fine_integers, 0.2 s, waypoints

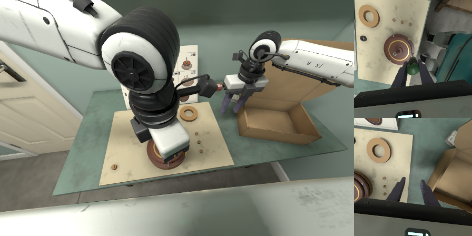R 456 -267 130, 1 0 -100, 1 -100 0, 50. L 265 14 216, 0 0 -100, -91 -41 0, 32. Base. Camera 143 -7 531, 59 -5 -81, -9 -100 0
45635,-26712,13032,31405,109,96,5004,26488,1399,21551,-26351,17059,19,3248,0,0,0

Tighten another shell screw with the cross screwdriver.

45632,-26711,13003,31403,108,87,5004,26486,1400,21251,-21138,23204,8,2256,-11,-3,0
